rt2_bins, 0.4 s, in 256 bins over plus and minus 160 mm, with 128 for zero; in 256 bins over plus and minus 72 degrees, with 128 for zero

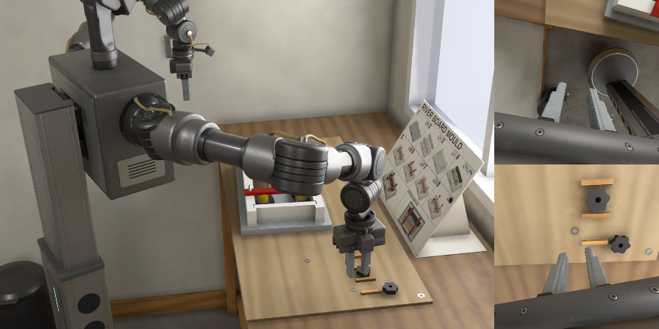R 401 -554 960, 0 0 -100, 97 -25 0, 26. L 401 297 1135, 0 0 -100, -48 -88 0, 32. Base. Camera -464 -1540 1904, 45 77 -45, 85 -52 -4

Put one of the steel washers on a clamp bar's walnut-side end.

0 130 134 117 128 127 128 195 128 128 128 128 128 128 180 128 128 128
